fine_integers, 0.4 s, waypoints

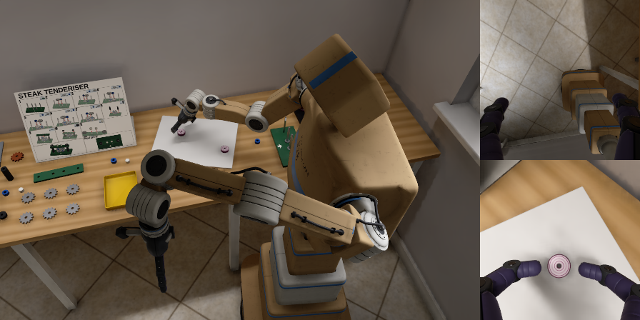R 499 -560 56, 36 -29 -88, -63 -78 0, 41, tips 0 -29 130, 0 28 130. L 483 256 438, 0 0 -100, 0 -100 0, 126, tips 0 75 146, 0 -74 147. Base. Camera 347 701 1336, -6 -63 -77, -100 8 1
49934,-56048,5630,27389,-9707,6802,4081,0,-2902,12962,0,2839,13020,48282,25615,43833,-31402,14,44,12610,0,7455,14602,0,-7408,14653,0,0,0

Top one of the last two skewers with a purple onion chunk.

49954,-56052,1128,27387,-9661,6824,4075,0,-2914,12963,0,2848,13014,48311,25606,43819,-31414,11,52,12610,0,7455,14602,0,-7408,14653,1,-1,-1
